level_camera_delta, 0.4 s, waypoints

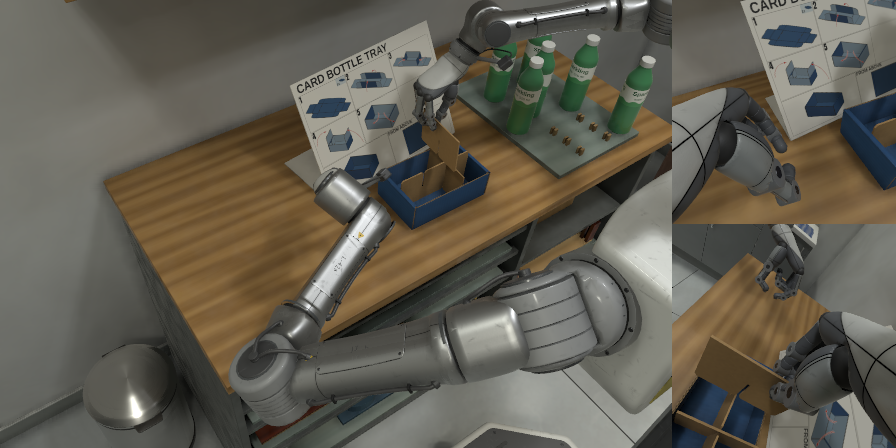R 223 902 1086, 1 100 0, -89 1 -45, 0, tips 17 43 134, 26 56 136, 7 57 135, -11 47 60. L 43 974 905, 36 91 23, 53 0 -84, 6, tips 17 -35 122, 18 -66 123, 7 -47 80, -11 -43 71. Base. Camera 1115, 1 75 66, 100 -1 0

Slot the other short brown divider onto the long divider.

R474528491501490501500t500519492i497489495m499493497r500499500 L500500500500500500501t500500500i500500500m500500500r500500499 B500500500
